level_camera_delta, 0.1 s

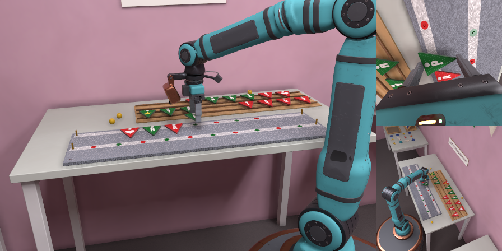R 14 440 1185, 1 100 1, 19 1 -98, 82. Camera 499, -1 38 93, 100 3 0

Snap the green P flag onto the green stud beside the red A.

R504511487499501501490
